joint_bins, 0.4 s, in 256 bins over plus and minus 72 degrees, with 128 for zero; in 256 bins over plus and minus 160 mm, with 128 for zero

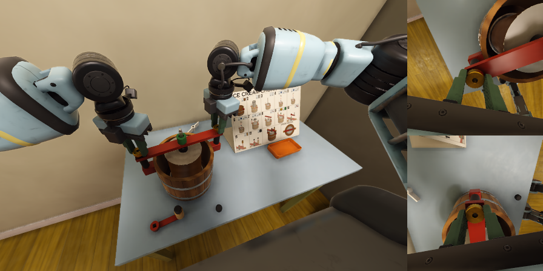R joints 136 37 -101 99 -76 88 136, 518 -175 242, 0 -1 -100, -97 -25 0, 29. L joints 121 25 -80 99 94 -100 -135, 492 81 243, 0 0 -100, -50 -87 0, 29. Torso joints 384. Base. Head -18 45. Camera 200 -24 549, 67 -21 -71, -30 -95 0

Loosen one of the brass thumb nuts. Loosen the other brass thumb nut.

123 129 134 128 125 132 44 49 129 128 126 128 129 130 213 51 128 128 128 128 128 128
